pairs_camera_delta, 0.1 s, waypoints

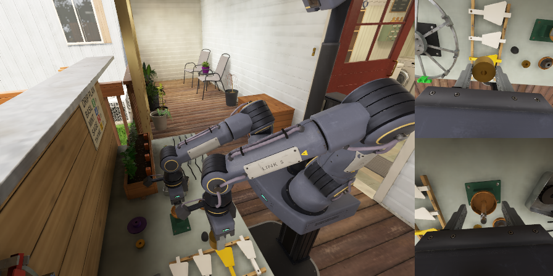R -114 261 737, 3 86 50, -30 -47 83, 71. L 27 271 528, 2 87 50, -30 -47 83, 45. Base. Camera 690, -3 -87 -50

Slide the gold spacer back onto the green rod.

R: position x=-2 y=-43 z=-18 rotation rx=-0.3 ry=+0.2 rz=-0.2 | L: position x=-3 y=-3 z=+4 rotation rx=+0.4 ry=+0.0 rz=+0.0 grip=-10 | base forward=+0 left=+0 turn_left=+0.0
